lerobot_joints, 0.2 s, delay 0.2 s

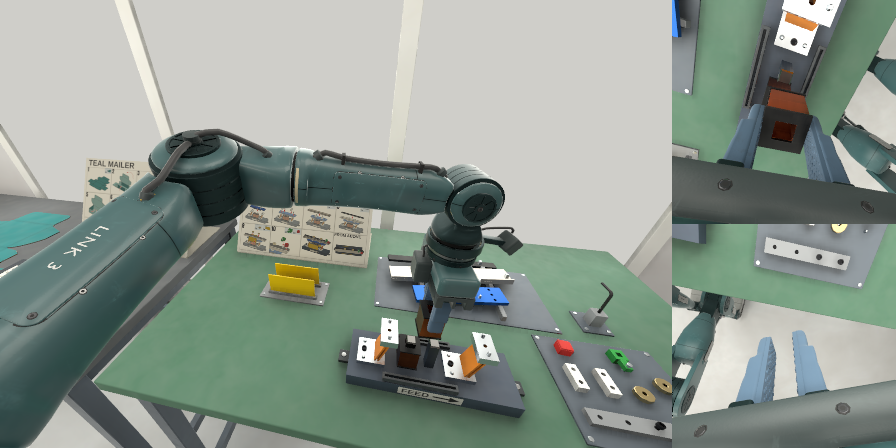R joints 107 89 -86 119 -79 108 6, 325 -409 232, -1 1 -100, 42 -91 -1, 18. L joints 104 0 -98 82 105 -84 -5, 423 -79 174, 0 0 -100, -100 -9 0, 36. Torso joints 381. Base. Head 11 31. Camera 118 18 512, 84 17 -52, 20 -98 0
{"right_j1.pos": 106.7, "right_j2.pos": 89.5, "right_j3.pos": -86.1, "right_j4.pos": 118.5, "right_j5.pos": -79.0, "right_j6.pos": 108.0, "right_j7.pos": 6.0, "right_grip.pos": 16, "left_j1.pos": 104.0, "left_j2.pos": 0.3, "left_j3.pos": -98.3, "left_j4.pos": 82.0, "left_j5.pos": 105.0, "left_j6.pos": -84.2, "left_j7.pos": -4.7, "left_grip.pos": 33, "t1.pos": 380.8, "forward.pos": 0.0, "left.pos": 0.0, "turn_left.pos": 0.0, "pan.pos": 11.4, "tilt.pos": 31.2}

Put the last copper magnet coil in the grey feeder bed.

{"right_j1.pos": 106.8, "right_j2.pos": 89.5, "right_j3.pos": -86.0, "right_j4.pos": 118.5, "right_j5.pos": -78.9, "right_j6.pos": 108.1, "right_j7.pos": 6.0, "right_grip.pos": 16, "left_j1.pos": 101.4, "left_j2.pos": -3.6, "left_j3.pos": -100.7, "left_j4.pos": 77.7, "left_j5.pos": 103.6, "left_j6.pos": -81.5, "left_j7.pos": -10.1, "left_grip.pos": 24, "t1.pos": 380.2, "forward.pos": 0.1, "left.pos": 0.0, "turn_left.pos": 0.0, "pan.pos": 11.4, "tilt.pos": 31.2}
